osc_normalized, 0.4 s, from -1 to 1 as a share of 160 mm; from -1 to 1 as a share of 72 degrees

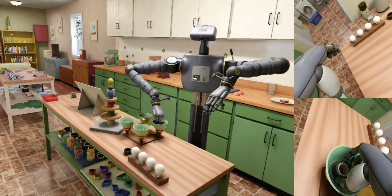R 352 -216 94, 0 0 -100, 79 62 0, 22, tips 13 23 124, 16 75 124, 7 45 63, -10 43 56, -22 42 51. L 573 142 317, 0 0 -100, -83 56 0, 96, tips 15 22 117, 21 -116 118, 4 -117 119, -12 -117 116, -28 -112 97. Base. Camera 1722 190 663, -91 -34 -26, -36 93 3

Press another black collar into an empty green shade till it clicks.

[0.009, 0.002, 0.011, 0.000, 0.000, 0.000, 0.43, -0.031, -0.245, 0.088, -0.031, 0.254, 0.087, 0.000, 0.000, 0.000, 0.000, 0.000, 0.000, 0.000, 0.000, 0.000, 0.000, 0.000, 0.000, 0.000, 0.000, 0.000, -1.00, 0.000, 0.000, 0.000, 0.000, 0.000, 0.000, 0.000, 0.000, 0.000, 0.000, 0.000, 0.000, 0.000, 0.000, 0.000, 0.000, 0.000, 0.000]
